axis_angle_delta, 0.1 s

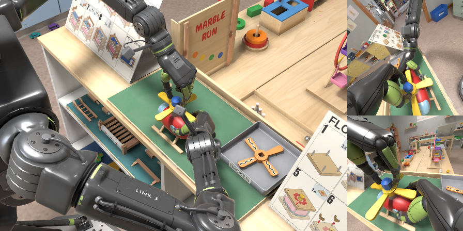R 450 -29 76, -19 71 -68, 96 27 2, 44, tips 16 18 124, 21 77 126, 4 76 126, -13 71 121, -28 88 110. L 444 2 158, 0 0 -100, -35 94 0, 18, tips 15 -23 124, 15 -69 125, 7 -44 68, -10 -41 61, -22 -40 55. Base. Camera 18 -716 994, 34 59 -73, 87 -50 0

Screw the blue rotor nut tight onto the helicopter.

right position: 0.0 -0.1 -0.6; rotation: -0.96 -0.26 -0.03 0.4; gripper: 2.9; thumb: -0.5 3.4 -1.0; index: -0.1 -2.0 -0.4; middle: 0.1 -1.1 -0.3; ring: 0.1 -0.3 -0.1; little: 0.0 0.1 0.0
left position: 0.0 0.0 0.0; rotation: 0.00 0.00 1.00 16.5; gripper: 1.8; thumb: 0.0 0.0 0.0; index: 0.0 0.0 0.0; middle: -0.1 0.0 0.6; ring: 0.0 0.1 0.5; little: 0.0 0.0 0.2
